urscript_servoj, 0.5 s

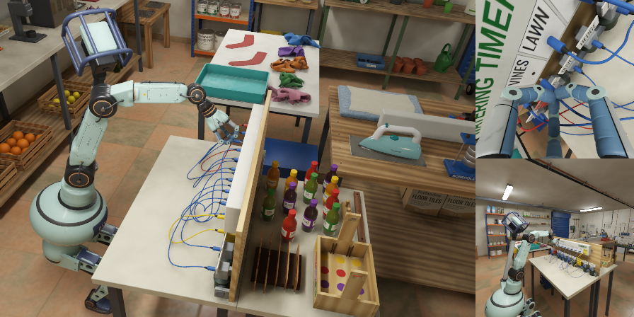R joints -21 3 77 -21 51 -154, 610 145 227, 63 1 -77, -77 -2 -63, 0, tips 0 -6 130, 9 3 134, -8 3 134. Torso joints 30. Base. Camera 792 -1214 1165, -9 79 -60, 98 17 8
servoj([-0.3725, 0.0488, 1.3358, -0.3671, 0.8908, -2.6929])
rq_move(254)
set_thumb([0.000, -0.006, 0.130])
set_index([0.009, 0.003, 0.134])
set_middle([-0.008, 0.003, 0.134])
set_torso([0.030])
set_base([0.000, 0.000, 0.0000])

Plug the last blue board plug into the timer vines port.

servoj([-0.3668, 0.0879, 1.2675, -0.3530, 0.9244, -2.7151])
set_thumb([0.000, 0.001, 0.125])
set_index([-0.010, -0.005, 0.118])
set_middle([0.011, -0.006, 0.118])
set_base([0.000, 0.000, -0.0003])
